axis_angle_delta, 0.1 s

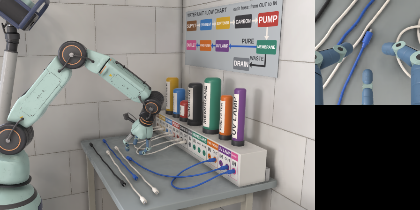R 434 -17 69, -15 49 -86, 98 19 -6, 50, tips 0 -33 147, 29 16 146, -28 17 147. Base. Camera 4 -1270 523, 39 90 -20, 92 -39 0

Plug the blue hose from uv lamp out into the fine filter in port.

position: -0.1 0.2 -0.5; rotation: 0.72 0.11 -0.69 1.7; gripper: 5.0; index: 0.0 0.0 0.0; middle: 0.0 0.0 0.0
base: 0.0 0.0 0.0
